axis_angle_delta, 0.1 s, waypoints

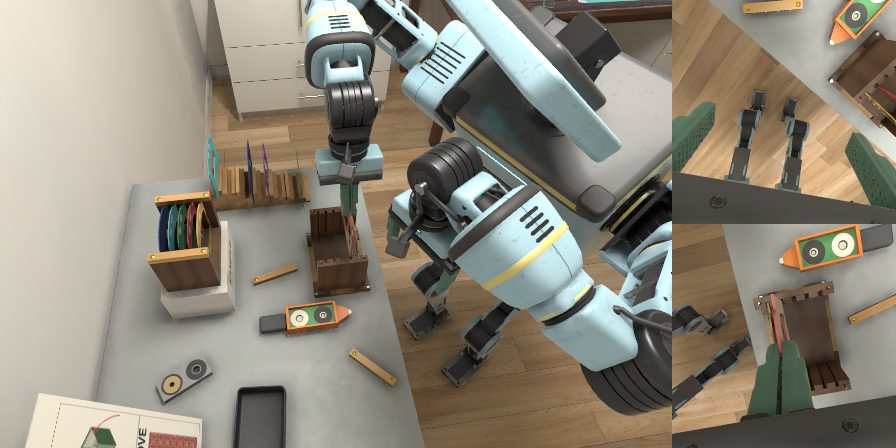R 437 -141 223, 11 22 -97, 89 -46 0, 1. L 429 31 259, 0 0 -100, 0 -100 0, 110. Base. Camera 760 246 860, -36 -47 -81, -81 59 1

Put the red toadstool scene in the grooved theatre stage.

right position: 0.1 0.1 -0.7; rotation: 0.84 -0.54 -0.01 0.6; gripper: 0.0
left position: 0.0 0.0 0.0
base: 0.0 0.0 0.0
